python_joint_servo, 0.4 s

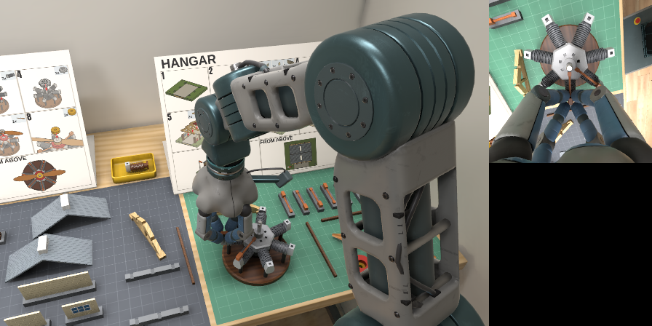R joints 56 -64 19 116 0 46 -104, 497 -84 84, 0 0 -100, -39 92 0, 12, tips 0 -16 158, 15 0 158, 0 15 158, -14 0 158. Torso joints 574. Base. Camera 74 101 688, 65 -33 -68, -42 -91 5
arm.servo_j([0.974, -1.125, 0.331, 2.018, -0.001, 0.795, -1.819])
arm.gripper.move(0.012)
arm.move_thumb(0.000, -0.016, 0.158)
arm.move_index(0.015, 0.000, 0.158)
arm.move_middle(0.000, 0.015, 0.158)
arm.move_ring(-0.014, 0.000, 0.158)
torso.move(0.574)
base.move(0.000, 0.000, 0.000)

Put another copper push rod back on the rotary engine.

arm.servo_j([0.974, -1.126, 0.329, 2.019, -0.001, 0.796, -1.820])
arm.gripper.move(0.009)
arm.move_thumb(0.000, -0.015, 0.158)
arm.move_index(0.016, 0.000, 0.158)
arm.move_middle(0.000, 0.014, 0.158)
arm.move_ring(-0.013, 0.000, 0.158)
